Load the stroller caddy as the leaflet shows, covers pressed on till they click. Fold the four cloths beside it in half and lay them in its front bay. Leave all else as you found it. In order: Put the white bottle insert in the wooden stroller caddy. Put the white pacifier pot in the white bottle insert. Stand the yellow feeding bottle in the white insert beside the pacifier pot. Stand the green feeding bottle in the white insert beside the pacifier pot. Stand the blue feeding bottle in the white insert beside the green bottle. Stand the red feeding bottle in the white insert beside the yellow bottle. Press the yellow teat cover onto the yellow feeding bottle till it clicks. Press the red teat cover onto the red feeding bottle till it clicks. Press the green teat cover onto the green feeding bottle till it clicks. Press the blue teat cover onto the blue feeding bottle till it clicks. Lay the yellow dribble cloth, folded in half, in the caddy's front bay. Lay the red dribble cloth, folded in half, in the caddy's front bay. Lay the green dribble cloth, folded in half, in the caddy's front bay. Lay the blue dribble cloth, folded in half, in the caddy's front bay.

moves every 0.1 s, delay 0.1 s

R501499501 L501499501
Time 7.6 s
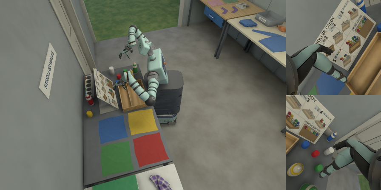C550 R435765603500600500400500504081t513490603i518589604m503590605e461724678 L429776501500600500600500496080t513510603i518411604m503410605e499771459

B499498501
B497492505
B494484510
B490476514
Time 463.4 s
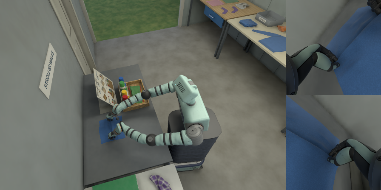C550 R400835452500600500400500500006t513531604i518549605m503550605e491779483 L412834407501600500599499517006t513470604i517454605m503448605e500779375

Rt500496500i500503500m500502500 Lt500505501i500492500m500498501
Rt500494500i500505500m500504500
Ri500504500 L503497499m500498500
hold
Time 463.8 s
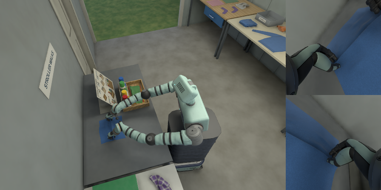C550 R400834452500600500400500500011t513528604i518552605m503552605e491779484 L412834407501600500599499517014t513474605i517447605m503447605e500779375

Li500501500m500501500
R502497500t500494500i500506500m500506500 L502498499t500505500i500495500m500495500
Rt500490500i500509500m500510500 L501497499t500510500i500491500m500490500
R502497499500500499500 L501496499m500491500
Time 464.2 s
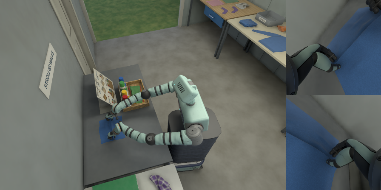C550 R400834452500600500400500500019t513524604i518555605m503555605e491779483 L412834407501600500599499517017t513476605i517445605m503446605e500778376

R501497500t500495500 L501496498
R502498500 L501498498
R503500500501500500500 L502501499
R503502501 L503502500
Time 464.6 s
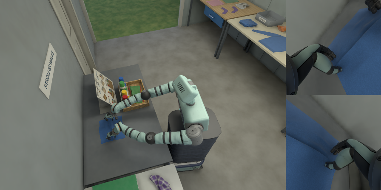C550 R399834452501600499400501500035t512516604i518563605m503564605e490777480 L410833407501600500599499517035t513484605i517437605m503437605e500777377

R504502501 L504502500
R505501500
L503499499
R504498501
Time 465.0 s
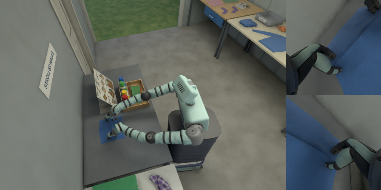C550 R399835452501600500400501500035t512515604i518563605m503564605e491777477 L410834407501600500599499517035t513485605i517437605m503437605e500778379

hold
hold
Lm500499500
hold
R505498501
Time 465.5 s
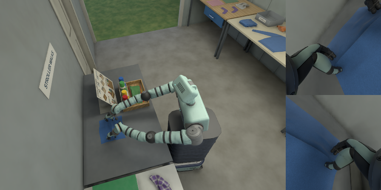C550 R399835452501600500400501500035t512515604i518563605m503564605e491777477 L410834407501600500599499517035t513485605i517437605m503437605e500778379

Li501499500
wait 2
Ri500500501
R504499501 L504499499m500499501
L504500499
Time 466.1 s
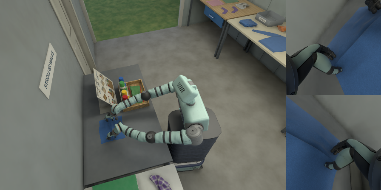C550 R399835452501600500400501500036t512515604i518563606m503564605e491777478 L410834407501600500599499517035t513485605i518437605m503437605e500778379

R504500501
L503501499
hold
Li499500500
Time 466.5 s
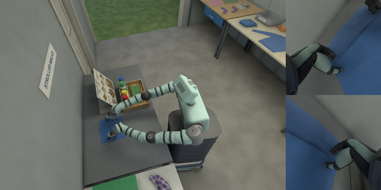C550 R399835452501600500400501500036t512515604i518564606m503564605e491777478 L411834407501600500599499517036t513485605i518436605m504436605e500778379

Ri499500499
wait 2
R504500501
hold
R503500501i500499500
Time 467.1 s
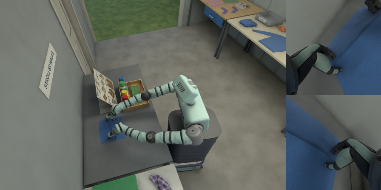C550 R399835452501600500400501500036t512515604i517564605m503564605e491778479 L410834407501600500599499517036t513485605i517436605m504437605e500778379

Rm500499501 Li501500500
Ri500499500
Rt500503500i500497500m500498500 Lt500496499i500503500m500503500
Rt500505500i500492500m500495500 Lt500494500i500505500m500505500
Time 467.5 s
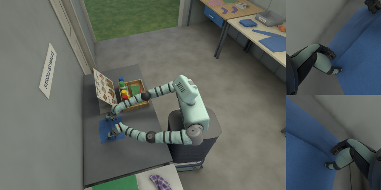C550 R399835452501600500400501500035t512516604i518563605m503563605e491777478 L410834407501600500599499517035t513484605i518437605m504437605e500778379

Ri500493500
Rt500504500i500495500 Lt500496500i500505500m500505500
R505500501t500503500i500501500m500495500 Lt500496500i500505500m500499500
Rt500503500i500501500 Lt500496500i500505500m500499500
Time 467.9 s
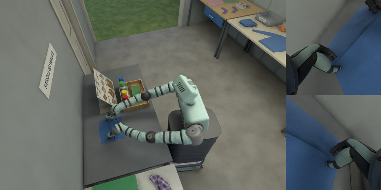C550 R399835452501600500400501500027t513521604i518562606m503558605e491778478 L410834407501600500599499517026t513479605i518440606m504438605e500778379

Rt500503500m500496500 Lt500497499i500503499m500502499
Rt500504499i500494499m500500499 Lt501490497i499509498m500506499
Rt501511497i499489498m500497499 Lt501483494i499514496m500508498
Rt502517494i499484496m500495498 Lt501484494i499515496m500507498
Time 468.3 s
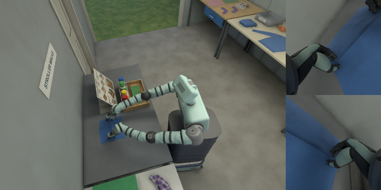C550 R399835452501600500400501500020t513526603i518562605m503555604e491778479 L410835407501600500599499517013t514469602i518444605m504443604e500778379

Rt502516495i499485497 Lt501489496i500512497m500505499
Ri500489498m500496499 L504499500m500504500
Ri500494499m500496500 L504499500t500496499
L504500500t500496499i500504499m500503500
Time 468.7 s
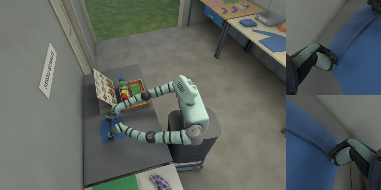C550 R399836452501600500400501500000t515540599i517548603m503549603e491778479 L410835407501600500599499517000t514461599i518453603m504447603e500778379

R504499500t498485505i501507503m500505502 Lt500499501i500503500
R504498500i501508503 L503498499t500503502i500501500m500501501
Ri501509503m500507502 Lt500502502m500502501
R503499501t499493502i500508502 Lt500500501i499502499
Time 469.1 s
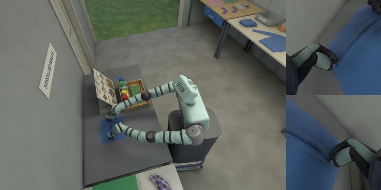C550 R399835452501600500400501500011t513529603i518552605m503553605e491778479 L410835407501600500599499517000t513463601i518453603m504448604e500778380

Rt500494502i500508502 Lt500498500m500502500
Rt500494501m500501500 Li500503500
Rt500493501 Lt500499500i500502500
Rm500499500 Lt500502500i500501500
Rt499493501 Lt500502501m500500501
Rt499493501i500504500 Lt500503501i500500501
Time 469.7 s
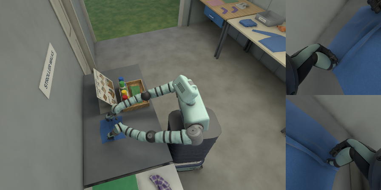C550 R399835452501600500400501500016t514526604i518556606m503554605e491777478 L410835407501600500599499517000t513464602i517453604m504450604e500777380

Lt500503501i500499501m500499501
Ri500502500 Lt500503501
Rt498493501
Rt498498501i500499500
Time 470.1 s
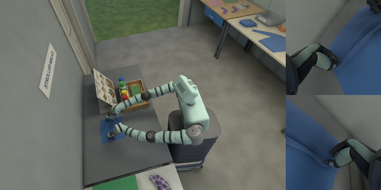C550 R399835452501600500400501500023t513521605i518558606m503554605e491777478 L410835407501600500599499517002t513467603i517453605m504450604e500777380

Rt500503500 Lt500502501i500498501
Rt500504500i500498500
Ri500497499
Lt500501500
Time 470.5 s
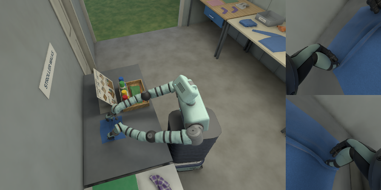C550 R399835452501600500400501500020t513523605i518558606m503554605e491777478 L410835407501600500599499517003t513468604i517453605m504450605e500777380

Ri500496499
R504499501 L503498500
R504496501t500501499i500496499 L503495500
R504493501i500497500 L503492500500500501500
R503490500500500501500i500499500 L504490500t500503501i500498500m500501501
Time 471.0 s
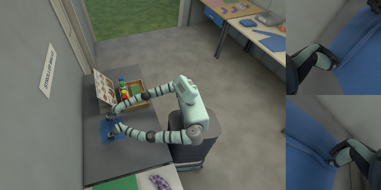C550 R399835452502600500400502500017t513525605i518554605m503554605e491778480 L410834407501600500599499517005t513468604i517452605m504449605e500777378

R504490500i500501500 L504490499t500507501i500494500m500497501
R504493500i500501500 Lm500497500
Lt500505500
L503498499
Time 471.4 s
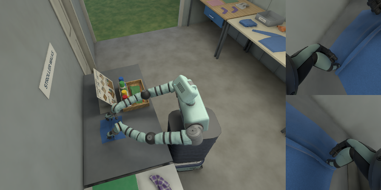C550 R399832452501600500400501500016t513525604i518554605m503554605e490777482 L410831407500600500599500517013t513473605i517448605m504447606e500777377

hold
hold
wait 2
L504498500
hold
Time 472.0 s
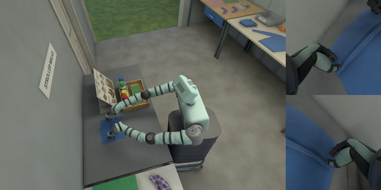C550 R399832452501600500400501500016t513525604i518554605m503554605e490777482 L410831407500600500599499517017t513475604i517446605m504446605e500777376

hold
R505497501t500498500i500502500m500502500 L504498499t500501500i500499500m500499500
R506497501t500492500i500508500m500508500 L505498499t500507500i500494500m500493500
R506497501t500487500i500513500m500513500 L506498499499499500500t500512500i500488500m500488500
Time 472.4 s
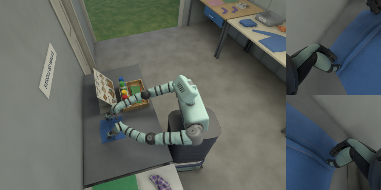C550 R399832452501600500400501500017t513524604i518554605m503554605e490778483 L411831407500600500599499517017t513475604i517446605m504446605e500777376

R506497500499500501500t500488500i500512500m500512500 L505498500t500513500i500487500m500487500
R506497500 L505498500
R505497501 L505497500
hold
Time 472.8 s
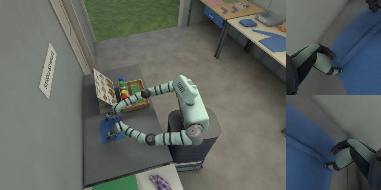C550 R401832452500600500400500500043t513512604i518568605m503568605e491779487 L412831407500600499598500518043t512489604i517432605m504432605e500778373

L503498500
hold
R503498500
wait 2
R502502500 L502501499
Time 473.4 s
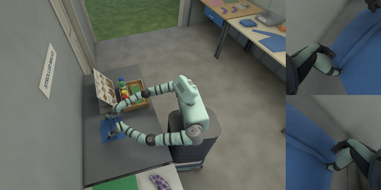C550 R401832452500600500400500500045t513511604i518568605m503568605e491779487 L412831407501600500598500518045t512490604i517432605m504431605e500778373

R502505500 L501504499500500501500
R502506500 L501506499
R502505500 L501505500
R502502500 L502502500
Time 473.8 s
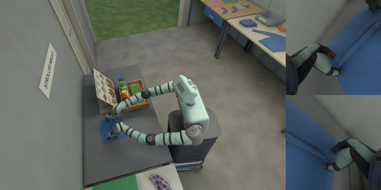C550 R401835452500600500400500500045t513511604i518568605m503568605e491780486 L411834407500600500598500518045t512490604i517432605m504431605e500779375

hold
L503498499
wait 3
R502498500
hold
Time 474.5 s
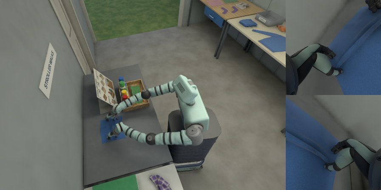C550 R401835452500600500400500500045t513511604i518568605m503568605e491780485 L411834407500600500598500518045t512490604i517432605m504431605e500779376

R502498500
hold
hold
hold
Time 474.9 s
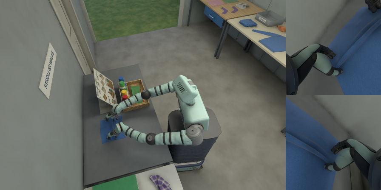C550 R400835452500600500400500500044t513511604i518568605m503567605e491780484 L411834407500600500598500518045t512490604i517432605m504431605e500779376

hold
R503499500 L503500499
R503500500 L503501499m499500500
R503501500m500502500 L503503499
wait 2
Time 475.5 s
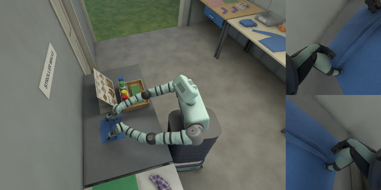C550 R400835452500600500400500500044t513511604i518568605m503568605e491780483 L411835407499600500598501518045t512489604i517431605m503431605e500779377

R502501500t500499501m500501501 Li501500500
Lt501501500m500500501
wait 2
Rt501498500
Rt500504500i500494500m500495500 Lt500495500i500506500m500505500
Ri500489500m500490500 L502502499t500490500i500511500m500511500
Ri500495500m500490500 Lt500493500i500504500m500502500
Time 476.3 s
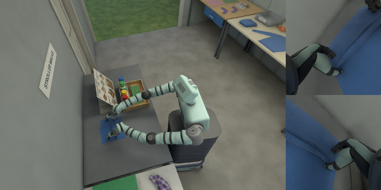C550 R401835452500600500400500500042t512512605i518566605m503568605e491780483 L411835407499600499598501518044t513489604i518433605m504432605e500779377

Rt501505500i500495500m501500500 Lt501485498i499508499m500506499
Rt500505499i500497500 Lt502479495i499512497m500509498
Lt502479495
Rt500505500 Lt501484496i500512498m500507499
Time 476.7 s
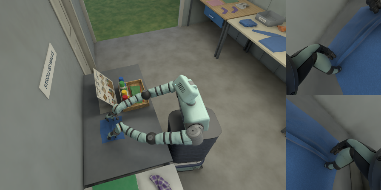C550 R400835452499600500400499500036t512514605i518559605m503567605e491780483 L411835407499600499598501518026t513477603i517439605m504437604e500779377

Lt500492498i500510498m500506500
Rt500501500 Lt500495499i500509498m500505500
Rt501509499i500495499m500496500 L503501500t500499501i500506499m500504500
Rt502517496i499490497m500493499 L503502500t500503502i500501500
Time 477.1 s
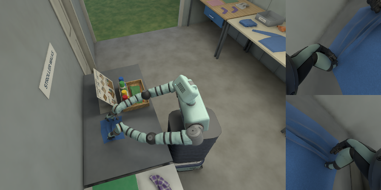C550 R400835452500600500400500500035t512515605i518558605m504567605e491780483 L411835407499600499598501518002t514462600i517450603m504445604e500779377

Rt502522494i499488496m500492498 Lt499505503i500500501
Rt502519495i500490497m500491498 Lt499506502i500499501m500502501
Ri500494499m500492499 Lt499506502i500498501
Ri500496500m500493500
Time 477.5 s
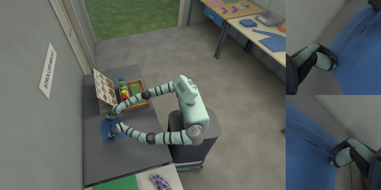C550 R400836452500600500400500500007t514534600i517546602m503562604e491780483 L411835407499600499598501518004t514466602i517451604m504446604e500779377

R503501501t500503499 Lt499505502
Rt500500501i500498500 L504502500i500498501
Rt500498501i500499500 Lt500505502i500498501
R503502501t499496502i500500501m500497501 L503502500
Rt499495502i500501501m500498501
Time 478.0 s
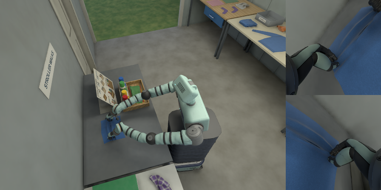C550 R400836452499600500400499500007t514532602i517545603m503559604e491780483 L411835407499600499598501518008t513468603i517449605m504446605e500779377

Rt499495502i500502501
hold
Rt500496501 L503502500
Ri500501501
hold
Rt500501500i500499500m500497500 L503500500
Rt501508498i500495498m500495499 L503497500
Rt501515495i500490496m500492499 L503494500
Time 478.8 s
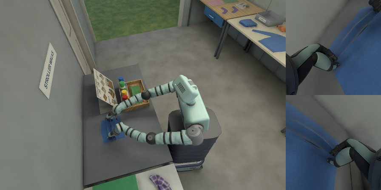C550 R400835452499600500400499500010t513529603i517546604m503559605e491780483 L411835407500600499598501518009t513469604i517448605m504446605e500779377

Rt501515494m500492498 L502491500
Ri499492497 L502492499t499507500i500495500m500496500
Rt502513495i499491497m500493499 Lt500507500i500494500
Rt502512495 Lt500506500
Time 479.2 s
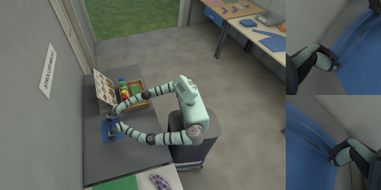C550 R400836452499600500400499500002t513534602i518544604m503553603e491780483 L411832407500600500598500518013t513473604i517447605m504446605e500779375

Ri499490496 L502498500
Rt502513495i499489495m500497499 Lm500499500
R502498500500500500500
hold
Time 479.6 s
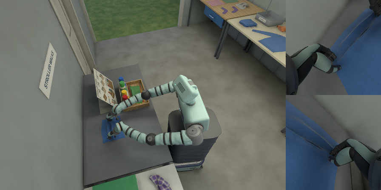C550 R400835452500600499400500500000t512535602i518544604m503549603e491780483 L412832407500600500598500518023t513478604i517442605m504443605e500778375

Rt502513495i498488495
Rm501499500
hold
Rt503511495i495491496m500498500
